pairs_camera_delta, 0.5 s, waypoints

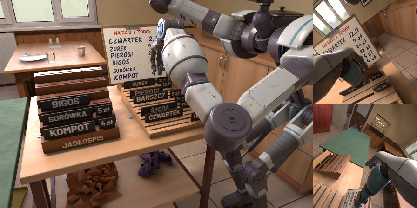R -156 -495 929, -1 91 42, -95 12 -28, 119, tips 21 -14 152, 30 130 154, 6 130 155. L 11 -164 1096, -7 84 54, 40 52 -75, 15, tips 21 -40 153, 34 -76 154, 9 -76 155. Base. Camera 454, 1 -91 -42

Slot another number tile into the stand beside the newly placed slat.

R: position x=-1 y=+0 z=+0 thumb thumb_x=+0 thumb_y=+0 thumb_z=+0 | L: position x=+14 y=+18 z=+26 rotation rx=+0.2 ry=+0.2 rz=+0.0 grip=+1 thumb thumb_x=+0 thumb_y=+1 thumb_z=+0 index index_x=+0 index_y=+0 index_z=+0 middle middle_x=+0 middle_y=+0 middle_z=+0 | base forward=+0 left=+0 turn_left=+0.0
